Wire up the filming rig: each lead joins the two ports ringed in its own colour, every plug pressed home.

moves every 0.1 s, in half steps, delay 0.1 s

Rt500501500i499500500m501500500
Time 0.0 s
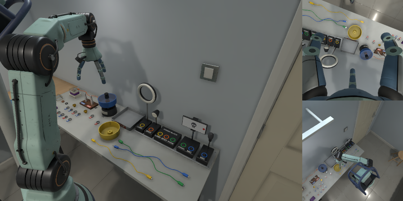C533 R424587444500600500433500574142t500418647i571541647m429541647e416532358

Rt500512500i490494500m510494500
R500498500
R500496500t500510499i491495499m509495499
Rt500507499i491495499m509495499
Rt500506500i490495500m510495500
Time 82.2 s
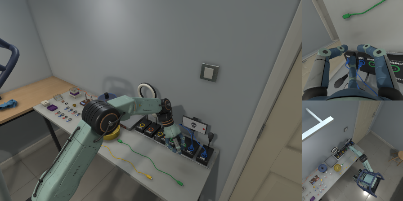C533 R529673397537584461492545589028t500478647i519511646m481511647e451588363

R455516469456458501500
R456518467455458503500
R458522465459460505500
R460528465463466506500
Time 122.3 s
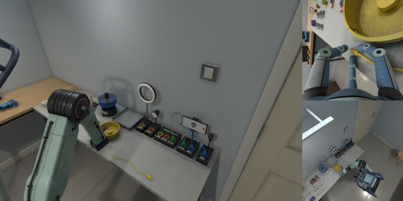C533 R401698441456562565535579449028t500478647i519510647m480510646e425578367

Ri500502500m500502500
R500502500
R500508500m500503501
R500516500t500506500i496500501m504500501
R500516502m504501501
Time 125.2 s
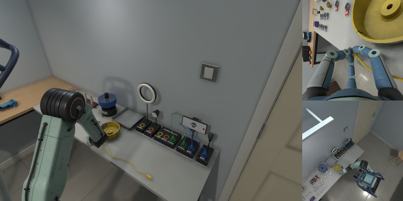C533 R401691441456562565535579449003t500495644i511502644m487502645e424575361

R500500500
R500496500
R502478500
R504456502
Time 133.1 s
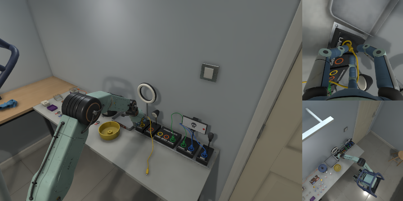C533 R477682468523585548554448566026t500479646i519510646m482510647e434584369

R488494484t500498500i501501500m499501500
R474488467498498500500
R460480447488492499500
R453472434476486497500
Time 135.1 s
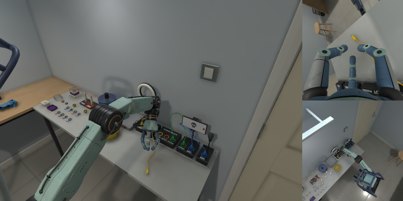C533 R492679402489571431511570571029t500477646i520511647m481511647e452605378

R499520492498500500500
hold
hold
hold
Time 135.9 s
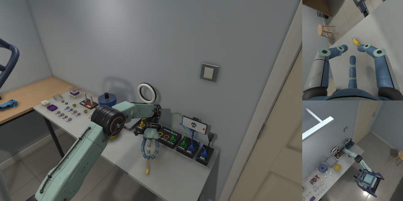C533 R491685396489569428510573568029t500477646i520511647m481511647e452604377

R491546459488496503500
R493552473490496501500
R498548486492498501500
R499534494496498502500
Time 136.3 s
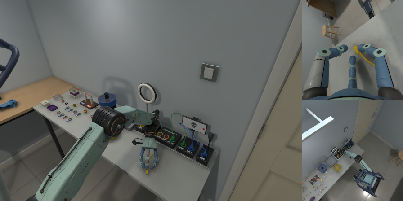C533 R489695388491563423508578562029t500477646i520511647m481511647e453605377

R500518498
R500506500
hold
Rm499503501
Ri500503501
R498508500m499504501
R498514502t500505500i496501501m504500501
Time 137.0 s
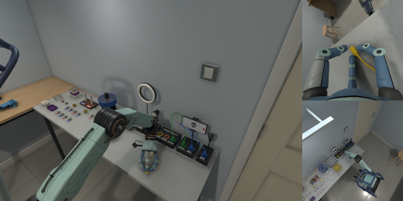C533 R489698387491562422507579561027t500477646i519509646m481509646e453608379

R498516502i496501501
R498514498t500505500i496502501m505502501
R500512498t500505500i496503501m506503501
R500512498t500505500i496504502m506504501
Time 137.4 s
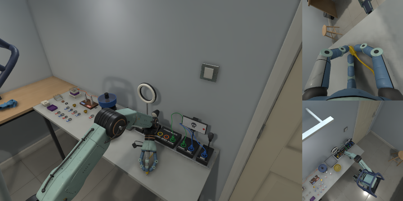C533 R489699388491562422507579561017t500482646i516503645m484503646e454609379

Rt500505500i496504502m505504501
Rt500505500i498506502
Rt500501500m502507501
Rt500505497i491503497m510502497
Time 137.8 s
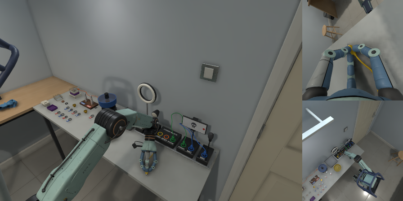C533 R489699388491562422507579561010t500487647i513500645m487500646e454610380

Rt500511493i484498492m517498492
Rt500515491i479495489m521495488
Ri480496489
R500502498
R500500498500500500500t500513493m520496489
R500498500
R500494500
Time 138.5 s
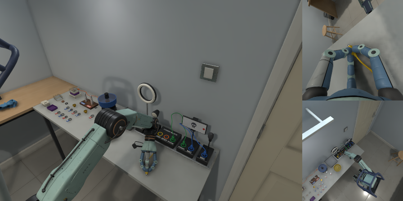C533 R489700388491561422507579561005t500491645i512500644m489500645e454610380

R500488500
R500480500t500508495i480494488m521494487
R500472500
R500468500
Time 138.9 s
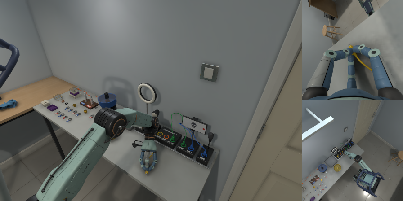C533 R489697388491562422507579561004t500493643i512501645m489501645e453608379

R500466500t500507497
R500478500t500506497
Rm522494487
Ri479494487
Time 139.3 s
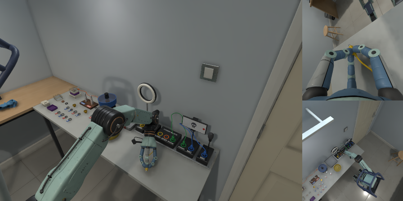C533 R489691388491562422507579561004t500493644i512501645m489501645e452604377

hold
hold
R502480502t500506497
R503458506502500498500m522494486
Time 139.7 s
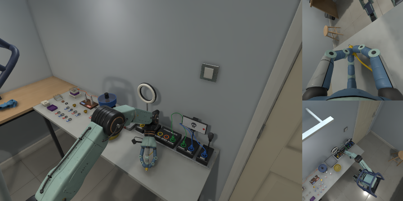C533 R489691388491561422507579561004t500493644i512501645m489501645e452604377

R506448519517500492500
R508450533532500484500
R513454548545502479500t500505497
R516464556551504478500m523494486
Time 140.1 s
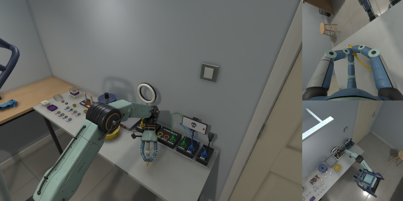C533 R490680394497574433513567573004t500493644i512501645m489501645e447592371

R518472556553506478500i478494487
R516478556555506480500t500505498m523495486
R515482558555508480500i479495487
R517484558555512480500i478495487
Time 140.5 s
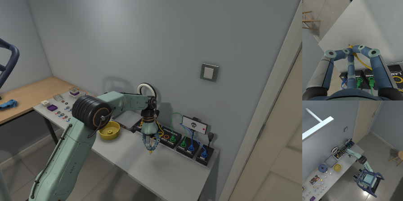C533 R494675405507593463524535591004t500493644i512501645m489501645e443583364

R519482561556514482500
R517482558554514482500
R519484563554516484500t500504498
R520488567554516486500
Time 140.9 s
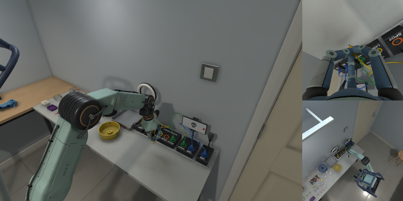C533 R498672420519598501535492593004t500493644i512502645m489501645e438576355

R524494575554518486500
R527502582554518488500
R528520576541514491500
R525536561525508495500
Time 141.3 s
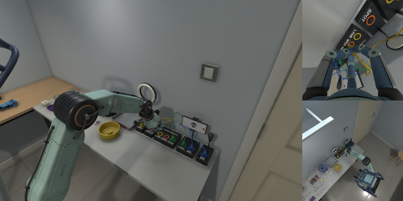C533 R504670437531588535544454577004t500493644i512502645m489501645e437574354

R519542542514504498500
R512536521m524495485
R505520509t500503498
R502506502t500503499i477495486
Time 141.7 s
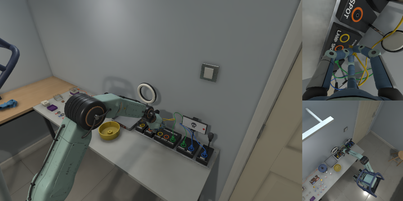C533 R508678447535583544546444569004t500493644i512502645m489501645e442580360

hold
hold
R496512498
R493522495498500500500
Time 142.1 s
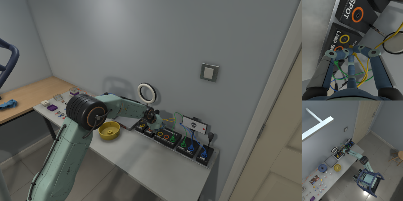C533 R508678447535583544546444569004t500493644i512502645m489501645e442580360

R493524495
R494520495498500500500
R498516498
R500510500m525496484
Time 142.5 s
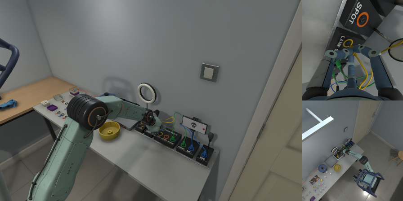C533 R507683446535583543546445570004t500493644i512502645m489501645e442582362

R500508500
R500508500
R502512502
R502512502498500502500i476495485
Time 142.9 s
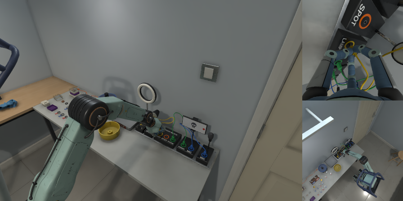C533 R507685446535583543546444569004t500493644i512502645m489502645e443582362

R502510502491500505500
R502510502485500510500
R502510502480500514500
R504510502476500517500
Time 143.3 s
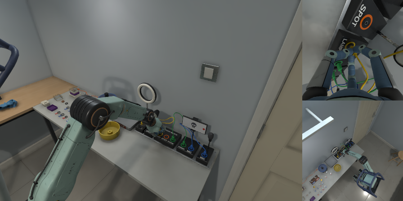C533 R507685446532586539547450572003t500494644i511502645m489502645e444584363

R504512504474500519500
R502512504474500519500
R500512502478498516500i476495485
R500512500483498512500
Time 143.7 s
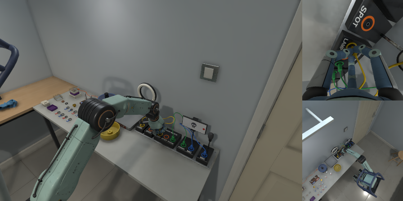C533 R507686447521595523553469579003t500494644i512502644m489502645e447590368

R500512500487500509500
hold
hold
hold
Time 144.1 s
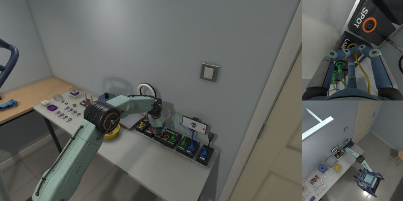C533 R507686447516598515554479582003t500494644i512502644m489502644e449595371

hold
hold
Ri475495485
hold
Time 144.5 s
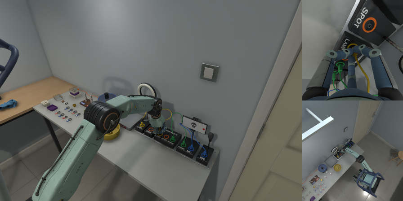C533 R507686447516598515554479582003t500494644i512502644m489502644e449595371

hold
R500512498
R500514498
R500518500t500501499
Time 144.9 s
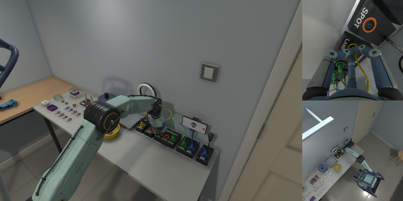C533 R507686446516598515554479582003t500494644i512502644m489502644e449595371

R500520500
R500522500
R500520498m525496485
hold
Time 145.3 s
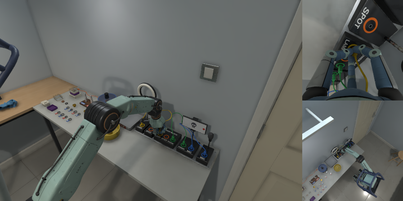C533 R507687446516598515554479582003t500494644i511502644m489502644e449595372

R498516500
R498508500
R500504500t500501500i486495492m516497492
R500502500t500501500i497499499m503499499
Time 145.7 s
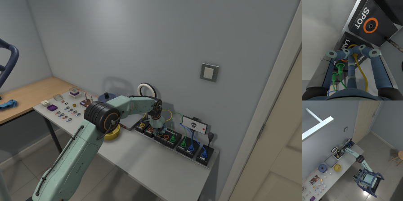C533 R507687446515598515554479582004t500494644i511502644m488501644e449595372

R498500500t500498500i501501500m499501500
R498498500t500496500i503502500m497502500
R500496500504500496500t500491500i505504500m495504500
R500490498515500490500t500490502i507507502m495507501
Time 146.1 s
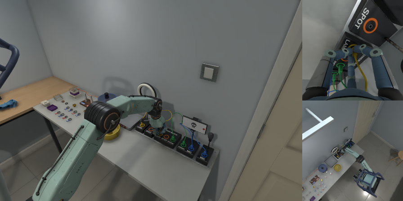C533 R507687446515598515554479582009t500491644i514503644m485503645e449595372

R498486498524500485500t500491502i503506502m496507502
R496486496526500481500m499504502
R498486498528500481500t500497501i500502501m500502501
R498486498528500481500
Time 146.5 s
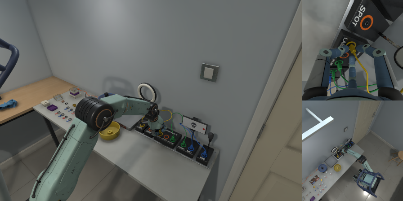C533 R507684447527591532550459576024t500480646i518510646m481510647e445587366

R498488498522500484500
R498494500511500491500
Rt500499500
hold
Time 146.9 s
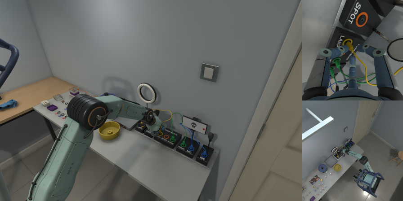C533 R507682447535583543546445570025t500480646i518510646m482510647e442581361

hold
R493482491
R486462480500500502500
R475442471498500504500
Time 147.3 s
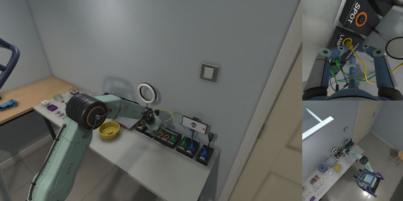C533 R506678445535584543546445570026t500479646i518510646m482510647e440579359

R470426466493500507500
R464414466491500509500
R462406465493500509500
R460402465493500511500
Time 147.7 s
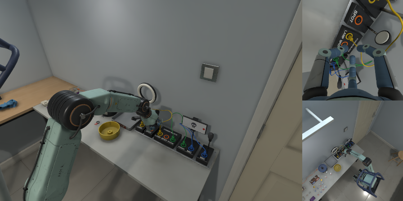C533 R499662438531587539548450572026t500479646i518510646m482510647e434572351

R461404467491500511500
R465414472491502509500
R469424474493502507500
R476444481
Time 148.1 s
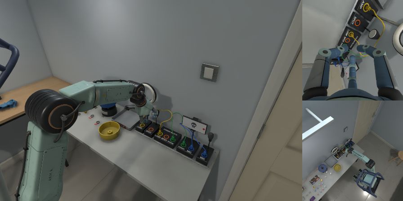C533 R490641430525591534552458574026t500479646i518510646m482510647e426565340

R483462488
R493482495
R498494498
hold
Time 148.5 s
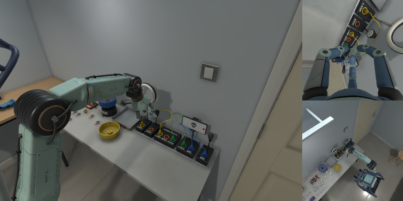C533 R488636429524591533552459575026t500479646i518510646m482510647e424563337

hold
Rt500497501i503502501m497502501
Rt500483505i515509505m485509505
Rt500461505i534520505m466520505
Rt500450500i545526500m455526500
Rt500461496i538522495m462522495
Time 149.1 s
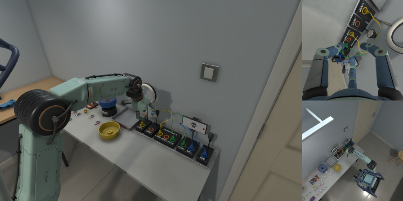C533 R488636429524591533552459575061t500460651i533519651m467519652e424563337

Rt500476495
hold
hold
hold
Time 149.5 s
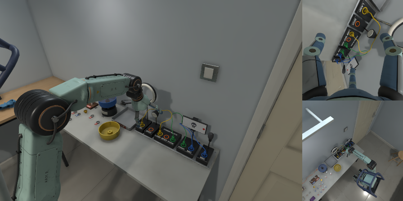C533 R488636429524591533552459575142t500419647i570541647m430540647e424563337

R500498500t500506500i495497500m505498500
R500496500t500513500i490494500m510494500
Ri490494500m510495500
Rt500509499i491495499m509495499
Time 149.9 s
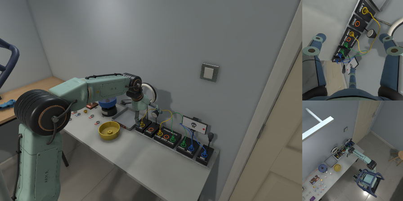C533 R488635429524591533552459575134t500425647i565538647m435538647e424563337

Rt500506499i491495499m509495499
Rt500505500i490494500m509494500
Rt500505500i489494500m510494500
Rt500507500i489494500m511494500
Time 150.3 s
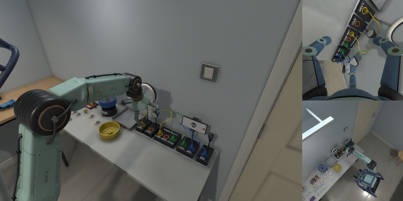C533 R488635429524591533552459575106t500436647i551530646m448530647e424563337

Rt500508500i489494500m510494500 B500502500
Rt500508500i489494497m510494498 B500505500
Rt500508500i490494493m510494494 B501507500
Rt500509500i489493488m510494491 B501510500
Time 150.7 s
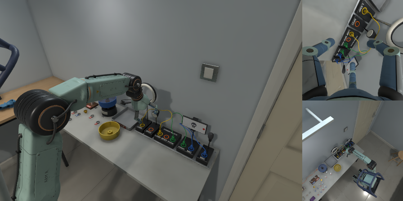C533 R487635429524591533553459575083t500444647i540523646m459524646e423563338

Rt500509500i490494489m511493488 B501512500
Rt500512494i490494493m510494491 B501514500
Rt500512490i491495497m509495495 B501516500
Rt500512488i495497500m508496499 B501518500
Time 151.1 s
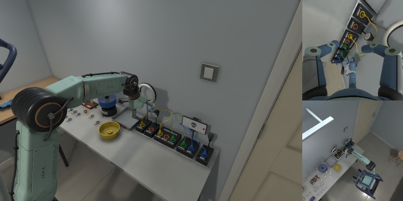C533 R483635433524591533552459575050t500459644i525514633m474515633e418563342

Rt500511491i496497500m505498500 B501521500
Rt500509495m503498500 B502523500
Rt500507499 B502525500
Rt500505500i499500500 B502527500
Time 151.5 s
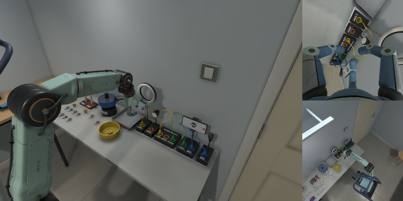C533 R476635438524591533552459575034t500471633i520511633m480512633e412563347

Rt500502501 B502528500
Rt500503500 B502530500
B502531500
Rt500502499 B503533500
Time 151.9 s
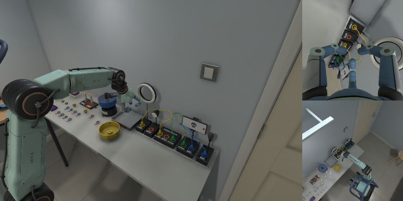C533 R466635447524591533553459575029t500477633i519511633m481511633e400563357

B503535500
B502536500
B502536500
B503537500
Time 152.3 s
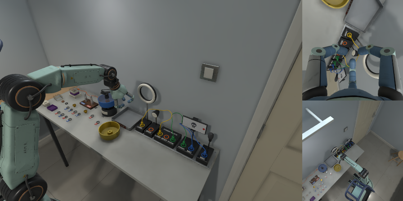C533 R454635457524591533553459575028t500478632i519511633m481511633e388563367

B503538500
B503539500
B503540501
B503540501
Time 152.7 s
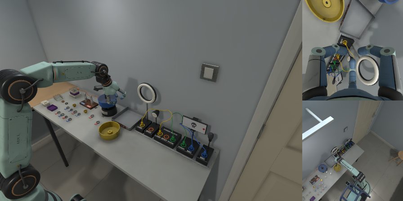C533 R443635466524591533553459575028t500478632i519511633m481511633e378563375

B503539500
B503540500
B503540500
B503540500
